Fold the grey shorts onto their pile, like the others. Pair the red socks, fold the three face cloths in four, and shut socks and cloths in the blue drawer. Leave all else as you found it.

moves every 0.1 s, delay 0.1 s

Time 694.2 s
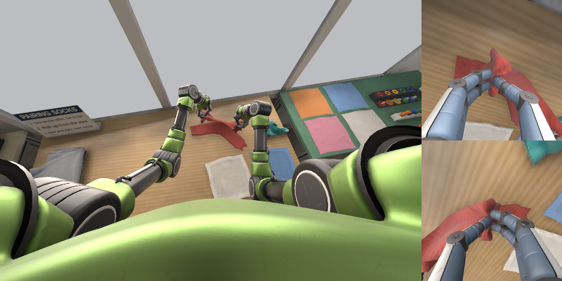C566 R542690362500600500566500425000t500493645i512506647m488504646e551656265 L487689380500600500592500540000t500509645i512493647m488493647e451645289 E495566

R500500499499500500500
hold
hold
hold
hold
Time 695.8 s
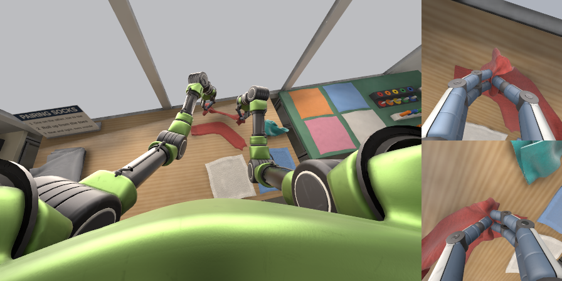C566 R546686375512599491565485426000t500493645i512506647m488504646e551651283 L492687393486599496591515538000t500509645i512493647m488493647e459632305 E495566

R494512482496500494500 L495512482498500506500
R493513481496500494500 L494513481498500507500
R493513482496500494500 L494514480498500507500
R493513481496500495500 L494513480498500507500
R493512480496500496500 L494512479499500506500
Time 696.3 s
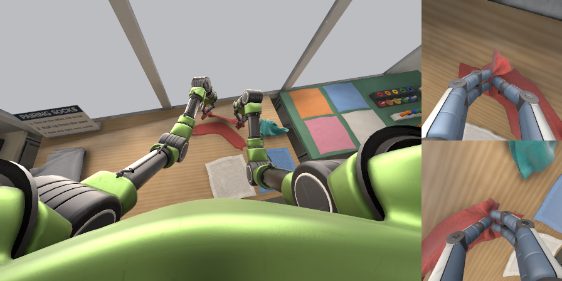C566 R544692369520597485564476427000t500493645i512506647m488504646e549653280 L490692387477597493589524538000t500509645i512493647m488494647e460635301 E495566

R493511478496500496500 L494511478499500505500
R493510477496500496500 L494511477499500505500
R493511477497500496500 L494511477498500505500
R493511479497500496500 L494511478498500505500
R491511484 L498510483499500503500
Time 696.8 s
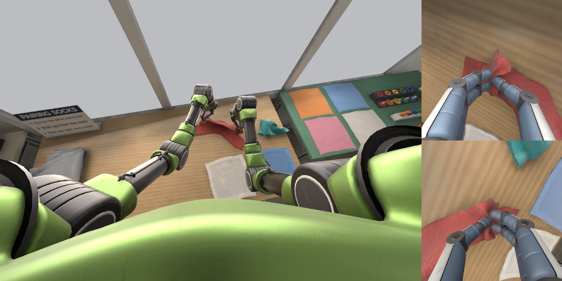C566 R542696360525595480562468428000t500493645i512506647m488504646e549654274 L487697378469595491587532537000t500508645i512493647m488494647e459640295 E495566

R490511490499500499500 L502511487
R489511495501500501500 L505511492500500499500
R488511496501500502500 L507511493500500498500
R488511497502500502500 L507511493501500497500
R489511497502500502500 L507511493501500497500
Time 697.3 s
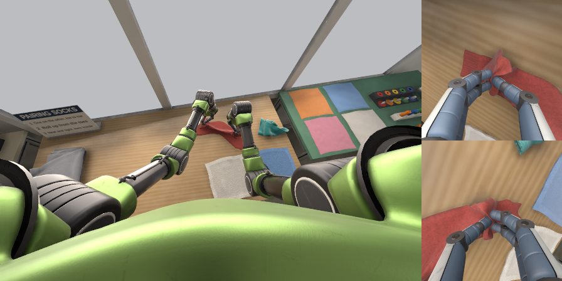C566 R538701357526594479562467429000t500493645i512506647m488504646e548655271 L488701374468594490587533537000t500508645i512493647m488494647e459641292 E495566

R493511495504500504500 L502511492502500495500
R498511492505500507500 L497511492503500492500
R502511490507500509500 L493511491504500489500
R504510489508500509500 L491510491504500488500
R504507489507500508500 L491507492503500490500
